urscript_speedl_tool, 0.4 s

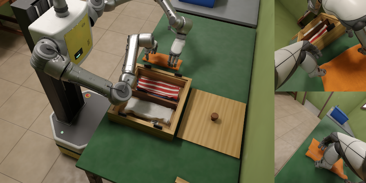R 86 1003 1124, 0 100 1, 37 -1 93, 50, tips 13 18 134, 25 84 135, 7 84 136, -11 84 131. L 230 1001 1065, 1 100 1, 36 -1 93, 49, tips 13 -18 134, 25 -84 136, 6 -83 136, -12 -84 131. Base. Camera 1064, 1 77 63, 100 -1 0

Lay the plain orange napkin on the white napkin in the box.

speedl(in_tool([-0.001, -0.002, 0.071, -0.01, 0.01, 0.00]), a=5) # right
rq_move(133) # right
set_thumb([0.000, 0.000, 0.000]) # right
set_index([0.000, 0.000, 0.000]) # right
set_middle([0.000, 0.000, 0.000]) # right
set_ring([0.000, 0.000, 0.000]) # right
speedl(in_tool([0.002, -0.001, 0.070, 0.00, 0.00, 0.00]), a=5) # left
rq_move(134) # left
set_thumb([0.000, 0.000, 0.000]) # left
set_index([0.000, 0.000, 0.000]) # left
set_middle([0.000, 0.000, 0.000]) # left
set_ring([0.000, 0.000, 0.000]) # left
set_base([0.000, 0.000, 0.000])
